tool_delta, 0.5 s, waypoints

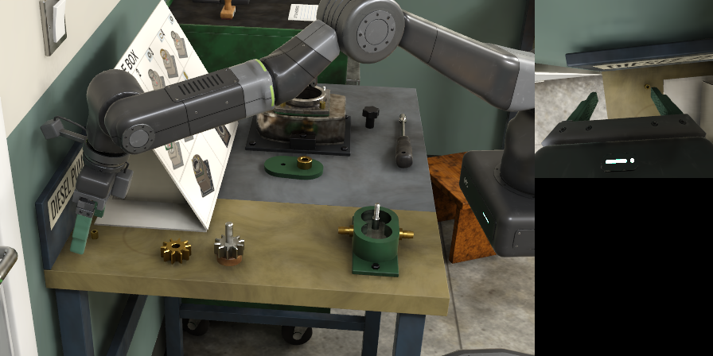R -265 704 1112, -27 96 3, 10 0 99, 97. Base. Camera 1608, 1 48 88, 100 -2 0

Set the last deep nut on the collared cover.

R493513532 B500500500
